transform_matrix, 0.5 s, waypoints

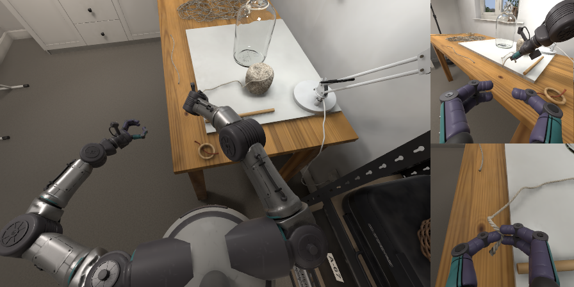R 548 -33 833, 67 -4 -74, 2 -100 8, 0, tips 0 -7 85, 8 3 85, -8 2 86. L 444 161 883, 63 -75 -19, -77 -64 0, 21, tips 0 16 84, 8 -15 85, -8 -15 85. Camera 44 -12 1412, 47 -9 -88, -19 -98 0
right matrix: 0.743 0.025 0.669 0.548 0.073 -0.996 -0.044 -0.033 0.665 0.082 -0.742 0.833; gripper: 0.000; thumb: 0.000 -0.007 0.085; index: 0.008 0.003 0.085; middle: -0.008 0.002 0.086
left matrix: 0.128 -0.766 0.630 0.444 -0.147 -0.643 -0.752 0.161 0.981 0.004 -0.194 0.883; gripper: 0.021; thumb: 0.000 0.016 0.084; index: 0.008 -0.015 0.085; middle: -0.008 -0.015 0.085

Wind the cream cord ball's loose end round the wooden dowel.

right matrix: 0.838 -0.199 0.508 0.518 -0.218 -0.976 -0.024 -0.011 0.501 -0.090 -0.861 0.789; thumb: 0.000 -0.001 0.081; index: 0.008 -0.002 0.083; middle: -0.008 -0.003 0.083
left matrix: 0.128 -0.766 0.630 0.444 -0.147 -0.643 -0.752 0.161 0.981 0.004 -0.195 0.883; thumb: 0.000 0.017 0.085; middle: -0.008 -0.015 0.084
